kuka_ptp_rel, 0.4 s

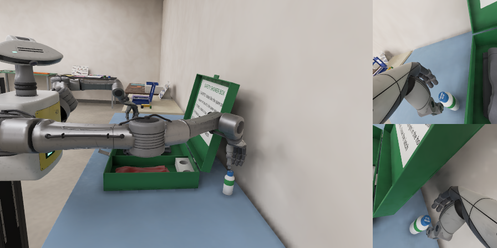R joints 89 28 -74 51 95 -54 -5, 856 -39 147, 0 0 -100, 71 70 0, 49, tips 13 18 134, 25 84 135, 7 84 135, -12 85 132. L joints 118 134 -119 104 -109 62 -139, 387 687 149, 0 -1 -100, -71 -71 1, 48, tips 13 -19 134, 25 -83 136, 6 -84 135, -12 -85 132. Torso joints 625. Base. Camera 464 -874 557, 19 95 -26, 98 -18 8

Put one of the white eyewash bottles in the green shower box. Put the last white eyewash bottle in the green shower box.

R: PTP_REL {A1 -0.86, A2 -0.39, A3 -0.44, A4 0.22, A5 -0.54, A6 1.07, A7 0.34}
R: GRIP(48.2)
R: SET_thumb({thumb_x 0.3, thumb_y 0.9, thumb_z -0.9})
R: SET_index({index_x 0.0, index_y -1.3, index_z 0.0})
R: SET_middle({middle_x 0.0, middle_y -1.3, middle_z 0.0})
R: SET_ring({ring_x 0.0, ring_y -1.0, ring_z 0.0})
L: PTP_REL {A1 -2.81, A2 -0.70, A3 -0.91, A4 0.11, A5 -0.14, A6 -3.44, A7 1.45}
L: GRIP(48.7)
L: SET_thumb({thumb_x -0.1, thumb_y -1.5, thumb_z 0.0})
L: SET_middle({middle_x 0.0, middle_y 1.0, middle_z 0.0})
SET_torso({t1 -2.6})
